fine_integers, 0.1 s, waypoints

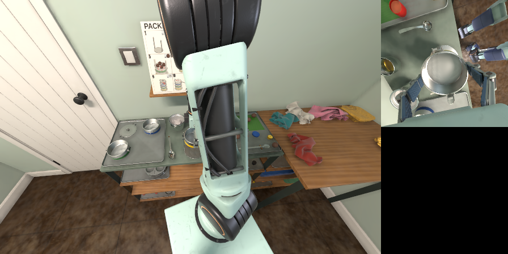R 390 -60 132, 0 -1 -100, -97 25 0, 115. Base. Head -20 48. Camera -7 108 688, 63 -23 -74, -34 -94 0
38955,-6018,13185,19180,-24796,21,11506,0,0,0,-3491,8386

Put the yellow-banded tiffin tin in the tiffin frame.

39025,-5942,4317,19260,-24746,60,10697,-12,-41,1,-3411,8350
